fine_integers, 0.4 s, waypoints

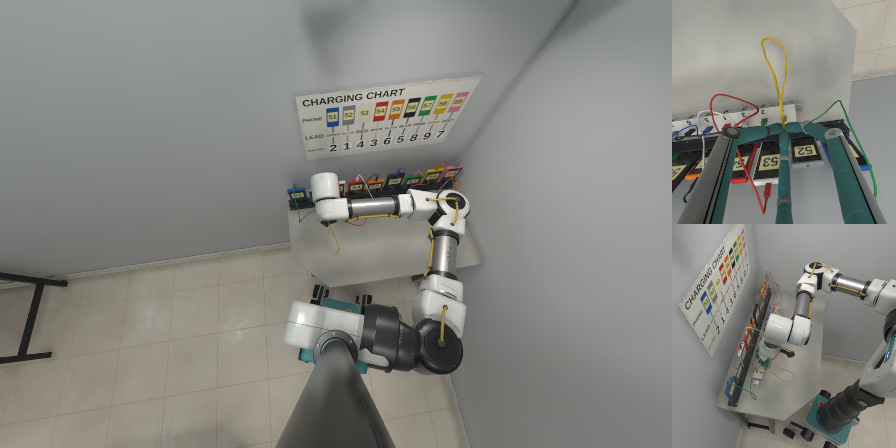R 433 119 166, 19 4 -98, 32 94 10, 0, tips 0 -7 200, 6 4 201, -4 3 201. Base. Camera 38 7 1078, 35 7 -93, 20 -98 0
43266,11862,16581,4893,29152,1005,0,0,-652,20038,613,374,20068,-417,314,20061,0,0,0

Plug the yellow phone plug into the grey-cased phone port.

46497,15955,17681,5605,30001,441,806,0,699,19545,-1074,-623,19375,1051,-574,19398,19,8,1
